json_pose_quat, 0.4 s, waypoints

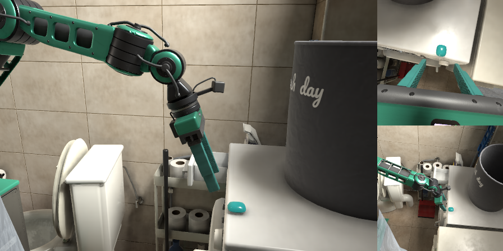R 184 -877 937, 2 -38 -93, -100 -7 0, 77. Camera -403 -910 1238, 95 15 -29, 16 -99 1
{"arm": {"position": [0.184, -0.877, 0.937], "rotation": [0.131, 0.718, -0.670, 0.140], "gripper": 0.077}}

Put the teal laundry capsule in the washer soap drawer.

{"arm": {"position": [0.185, -0.931, 0.882], "rotation": [0.108, 0.722, -0.673, 0.115]}}
